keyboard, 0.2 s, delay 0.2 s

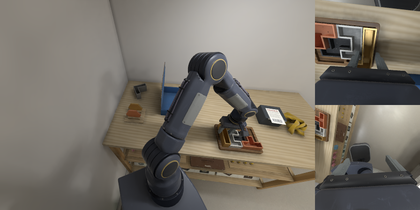R 469 306 -110, 0 100 0, 36 0 -93, 110. L 391 649 342, 0 100 0, -99 0 11, 47. Base. Head 69 50. Camera 1569, 0 77 64, 100 0 0

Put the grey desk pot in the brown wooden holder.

L> a18 r19 w1 q4 z10
